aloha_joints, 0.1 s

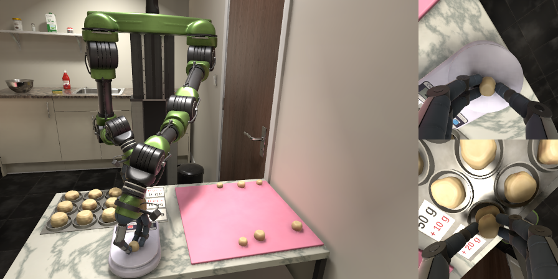R joints -16 -15 131 19 -80 154, 388 -100 48, 0 0 -100, -71 -70 0, 24, tips 0 -21 145, 12 20 146, -12 20 147. L joints -23 56 30 15 -48 157, 754 -86 62, 0 0 -100, 77 -64 0, 19, tips 0 18 146, 12 -18 147, -12 -17 147. Torso joints 638. Base. Camera 1361 -34 563, -92 22 -32, 22 97 4
[-0.399, 0.977, 0.515, 0.260, -0.834, 2.732, 0.15, 0.000, 0.018, 0.146, 0.012, -0.018, 0.147, -0.012, -0.017, 0.147, -0.274, -0.260, 2.281, 0.323, -1.396, 2.681, 0.19, 0.000, -0.021, 0.145, 0.012, 0.020, 0.146, -0.012, 0.020, 0.147, 0.638, 0.000, 0.000, 0.000]

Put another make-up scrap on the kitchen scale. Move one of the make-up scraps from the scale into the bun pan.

[-0.399, 0.967, 0.538, 0.258, -0.847, 2.736, 0.13, 0.000, 0.017, 0.145, 0.012, -0.018, 0.146, -0.012, -0.015, 0.147, -0.279, -0.259, 2.278, 0.320, -1.393, 2.684, 0.17, 0.000, -0.020, 0.145, 0.012, 0.019, 0.146, -0.012, 0.018, 0.146, 0.638, 0.000, 0.000, 0.000]
